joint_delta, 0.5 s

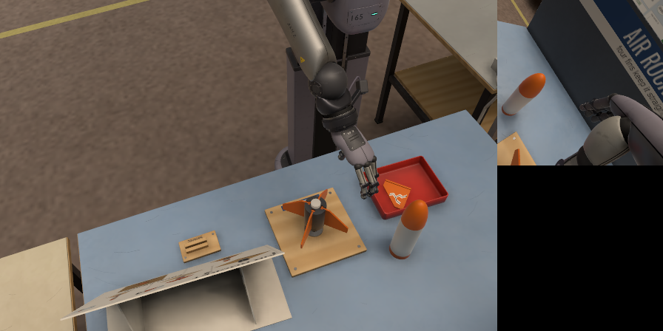R joints 150 26 8 110 -51 -10 17, 533 -166 1058, 2 1 -100, 95 30 2, 81, tips 12 -11 103, 18 90 104, 4 90 105, -11 90 102. Torso joints 834. Base. Camera 994 -426 1780, -60 6 -80, 21 97 -8

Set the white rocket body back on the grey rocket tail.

R154541893231535292103500t500500500i500499500m500500500r500500500 B500500500
